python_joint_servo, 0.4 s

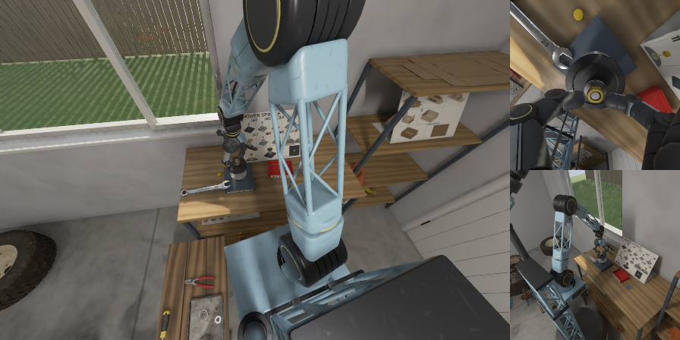R joints -8 20 1 123 -1 37 68, 575 83 187, -1 0 -100, 53 -84 0, 26, tips 0 -26 158, 30 124 157, 0 23 160, -30 121 160. Torso joints 531. Camera 10 179 854, 57 -20 -80, -33 -94 0
arm.servo_j([-0.140, 0.348, 0.023, 2.148, -0.014, 0.652, 1.179])
arm.gripper.move(0.026)
arm.move_thumb(0.000, -0.026, 0.158)
arm.move_index(0.030, 0.124, 0.157)
arm.move_middle(0.000, 0.023, 0.160)
arm.move_ring(-0.030, 0.121, 0.160)
torso.move(0.531)

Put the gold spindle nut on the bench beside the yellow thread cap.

arm.gripper.move(0.015)
arm.move_thumb(0.000, -0.021, 0.158)
arm.move_index(0.030, 0.125, 0.157)
arm.move_middle(0.000, 0.016, 0.160)
arm.move_ring(-0.030, 0.125, 0.157)
